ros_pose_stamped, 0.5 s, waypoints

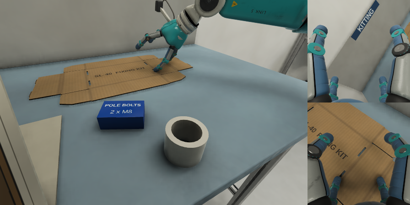R 549 -336 46, 63 35 -69, -7 -86 -50, 112, tips 0 -62 123, 63 0 123, 0 63 123, -63 0 124. L 384 286 462, 76 -64 -7, -65 -76 -8, 126, tips 0 73 123, 73 0 123, 0 -73 123, -73 0 123. Base. Head -35 35. Camera 148 -51 191, 66 -47 -58, -58 -81 0
right_pose: {position: {x: 0.5487, y: -0.3360, z: 0.0456}, orientation: {x: -0.913, y: 0.118, z: -0.312, w: 0.235}}
right_gripper: {position: 0.1124}
right_thumb: {thumb_x: 0.0000, thumb_y: -0.0625, thumb_z: 0.1232}
right_index: {index_x: 0.0630, index_y: 0.0000, index_z: 0.1233}
right_middle: {middle_x: 0.0000, middle_y: 0.0633, middle_z: 0.1230}
right_ring: {ring_x: -0.0628, ring_y: 0.0000, ring_z: 0.1235}
left_pose: {position: {x: 0.3843, y: 0.2862, z: 0.4624}, orientation: {x: 0.677, y: -0.277, z: 0.649, w: 0.209}}
left_gripper: {position: 0.1261}
left_thumb: {thumb_x: 0.0000, thumb_y: 0.0727, thumb_z: 0.1231}
left_index: {index_x: 0.0728, index_y: 0.0000, index_z: 0.1231}
left_middle: {middle_x: 0.0000, middle_y: -0.0728, middle_z: 0.1231}
left_ring: {ring_x: -0.0728, ring_y: 0.0000, ring_z: 0.1231}
base: {forward: 0.0000, left: 0.0000, turn_left: 0.000}
head: {pan: -0.618, tilt: 0.619}

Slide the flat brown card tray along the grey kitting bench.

right_pose: {position: {x: 0.4851, y: -0.4034, z: 0.0407}, orientation: {x: -0.924, y: 0.120, z: -0.290, w: 0.220}}
right_gripper: {position: 0.1184}
right_thumb: {thumb_x: 0.0000, thumb_y: -0.0619, thumb_z: 0.1229}
right_index: {index_x: 0.0639, index_y: 0.0000, index_z: 0.1233}
right_middle: {middle_x: 0.0000, middle_y: 0.0689, middle_z: 0.1217}
right_ring: {ring_x: -0.0633, ring_y: 0.0000, ring_z: 0.1226}
left_pose: {position: {x: 0.3847, y: 0.2859, z: 0.4623}, orientation: {x: 0.677, y: -0.277, z: 0.649, w: 0.209}}
